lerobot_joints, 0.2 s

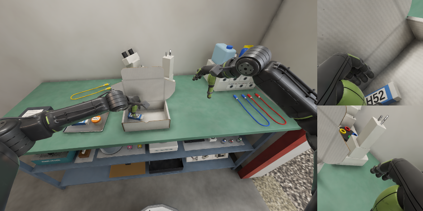R joints 68 57 -45 109 63 -74 28, 545 -253 211, 20 7 -98, 94 26 21, 96, tips 15 -12 123, 21 106 124, 4 106 125, -13 107 122, -28 104 102. L joints 77 32 -84 100 41 -65 61, 570 61 57, 13 -3 -99, -96 25 -13, 48, tips 15 -15 125, 21 -78 125, 4 -78 125, -13 -79 121, -28 -80 109. Torso joints 322. Base. Camera 106 -10 516, 73 -8 -68, -10 -99 0
{"right_j1.pos": 67.6, "right_j2.pos": 57.4, "right_j3.pos": -44.8, "right_j4.pos": 108.9, "right_j5.pos": 63.4, "right_j6.pos": -74.4, "right_j7.pos": 27.9, "right_grip.pos": 100, "right_thumb_x.pos": 15.0, "right_thumb_y.pos": -12.1, "right_thumb_z.pos": 123.1, "right_index_x.pos": 21.1, "right_index_y.pos": 105.7, "right_index_z.pos": 124.2, "right_middle_x.pos": 4.0, "right_middle_y.pos": 106.4, "right_middle_z.pos": 125.3, "right_ring_x.pos": -12.5, "right_ring_y.pos": 106.7, "right_ring_z.pos": 121.6, "right_little_x.pos": -28.2, "right_little_y.pos": 104.4, "right_little_z.pos": 102.2, "left_j1.pos": 77.1, "left_j2.pos": 32.0, "left_j3.pos": -84.3, "left_j4.pos": 99.5, "left_j5.pos": 40.9, "left_j6.pos": -65.1, "left_j7.pos": 61.1, "left_grip.pos": 50, "left_thumb_x.pos": 14.7, "left_thumb_y.pos": -15.4, "left_thumb_z.pos": 124.5, "left_index_x.pos": 21.1, "left_index_y.pos": -77.9, "left_index_z.pos": 125.4, "left_middle_x.pos": 4.0, "left_middle_y.pos": -78.0, "left_middle_z.pos": 125.4, "left_ring_x.pos": -12.8, "left_ring_y.pos": -78.5, "left_ring_z.pos": 121.3, "left_little_x.pos": -27.8, "left_little_y.pos": -80.5, "left_little_z.pos": 109.1, "t1.pos": 321.7, "forward.pos": 0.0, "left.pos": 0.0, "turn_left.pos": 0.0}

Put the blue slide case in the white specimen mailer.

{"right_j1.pos": 67.8, "right_j2.pos": 57.3, "right_j3.pos": -44.7, "right_j4.pos": 108.9, "right_j5.pos": 63.5, "right_j6.pos": -74.6, "right_j7.pos": 27.9, "right_grip.pos": 100, "right_thumb_x.pos": 14.9, "right_thumb_y.pos": -12.0, "right_thumb_z.pos": 123.1, "right_index_x.pos": 21.1, "right_index_y.pos": 105.6, "right_index_z.pos": 124.3, "right_middle_x.pos": 3.9, "right_middle_y.pos": 106.3, "right_middle_z.pos": 125.3, "right_ring_x.pos": -12.6, "right_ring_y.pos": 106.7, "right_ring_z.pos": 121.6, "right_little_x.pos": -28.2, "right_little_y.pos": 104.3, "right_little_z.pos": 102.2, "left_j1.pos": 75.8, "left_j2.pos": 31.7, "left_j3.pos": -85.9, "left_j4.pos": 98.7, "left_j5.pos": 38.7, "left_j6.pos": -63.6, "left_j7.pos": 62.8, "left_grip.pos": 50, "left_thumb_x.pos": 14.8, "left_thumb_y.pos": -15.3, "left_thumb_z.pos": 124.5, "left_index_x.pos": 21.0, "left_index_y.pos": -77.8, "left_index_z.pos": 125.4, "left_middle_x.pos": 4.1, "left_middle_y.pos": -78.7, "left_middle_z.pos": 125.3, "left_ring_x.pos": -12.8, "left_ring_y.pos": -78.7, "left_ring_z.pos": 121.3, "left_little_x.pos": -27.8, "left_little_y.pos": -81.3, "left_little_z.pos": 109.1, "t1.pos": 320.3, "forward.pos": 0.0, "left.pos": 0.0, "turn_left.pos": 0.0}
